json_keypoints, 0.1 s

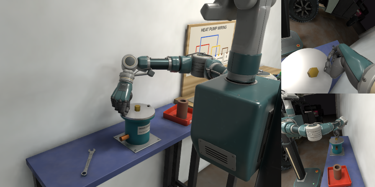R 511 -2 928, 0 -1 -100, -51 86 -1, 2, tips 17 34 106, 19 58 108, 7 44 67, -10 40 59, -21 40 54. Camera -198 606 1407, 66 -65 -38, -69 -72 2
{"arm": {"points": [511.3, -0.9, 1048.5, 516.8, -11.0, 928.5, 505.7, 7.5, 928.4], "thumb": [17.4, 34.2, 105.8], "index": [18.5, 58.0, 108.0], "middle": [6.7, 43.6, 66.7], "ring": [-9.6, 40.0, 59.1], "little": [-21.1, 39.5, 53.8]}}

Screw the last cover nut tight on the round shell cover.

{"arm": {"points": [512.3, -2.8, 1047.6, 511.8, -13.6, 927.6, 511.3, 6.4, 927.5], "thumb": [18.7, 42.0, 102.3], "index": [20.3, 48.2, 103.0], "middle": [6.6, 43.6, 64.1], "ring": [-9.6, 41.0, 57.6], "little": [-21.0, 40.5, 52.2]}}
